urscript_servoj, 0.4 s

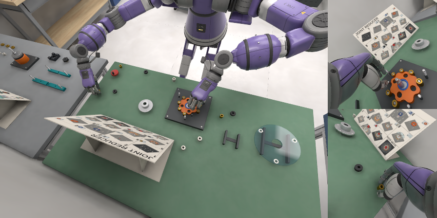R joints 69 63 -37 66 93 -60 -43, 556 -458 20, 0 0 -100, 87 50 0, 16, tips 15 31 124, 24 63 125, 6 61 125, -10 40 66. L joints 127 50 -117 125 32 -51 81, 515 99 91, 20 -7 -98, -92 34 -21, 16, tips 16 -33 123, 23 -65 125, 6 -64 124, -10 -40 64. Torso joints 419. Base. Camera 876 135 696, -42 -24 -88, -36 93 -8
servoj([1.1991, 1.0980, -0.6396, 1.1503, 1.6186, -1.0492, -0.7545]) # right
rq_move(212) # right
set_thumb([0.015, 0.031, 0.124]) # right
set_index([0.024, 0.063, 0.125]) # right
set_middle([0.006, 0.061, 0.125]) # right
set_ring([-0.010, 0.040, 0.066]) # right
servoj([2.2181, 0.8756, -2.0370, 2.1875, 0.5600, -0.8898, 1.4152]) # left
rq_move(212) # left
set_thumb([0.016, -0.033, 0.123]) # left
set_index([0.023, -0.065, 0.125]) # left
set_middle([0.006, -0.064, 0.124]) # left
set_ring([-0.010, -0.040, 0.064]) # left
set_torso([0.419])
set_base([0.000, 0.000, 0.0000])

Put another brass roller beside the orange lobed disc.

servoj([1.2009, 1.0988, -0.6386, 1.1512, 1.6183, -1.0498, -0.7543]) # right
rq_move(246) # right
set_thumb([0.015, 0.036, 0.124]) # right
set_index([0.024, 0.055, 0.125]) # right
set_middle([0.006, 0.053, 0.125]) # right
servoj([2.3619, 1.1127, -2.2237, 2.0626, 1.1059, -0.5180, 0.5946]) # left
rq_move(190) # left
set_thumb([0.015, -0.027, 0.125]) # left
set_index([0.024, -0.067, 0.126]) # left
set_middle([0.006, -0.066, 0.126]) # left
set_ring([-0.010, -0.040, 0.067]) # left
set_torso([0.418])
